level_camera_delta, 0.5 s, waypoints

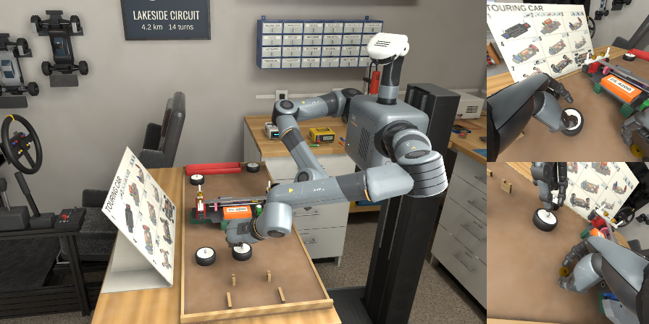R 105 711 1005, 0 100 1, -99 0 12, 11, tips 17 27 124, 25 64 124, 6 44 74, -13 40 66. L -1 659 901, 7 83 56, 99 0 -12, 14, tips 17 -25 124, 25 -68 125, 6 -44 75, -13 -40 67. Base. Camera 737, 0 41 91, 100 -1 0

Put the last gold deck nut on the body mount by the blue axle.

R500501500500500500489t501512497i499491497m500500495r500500495 L500506502501500500501t500500500i500500500m500500500r500500500 B500500500
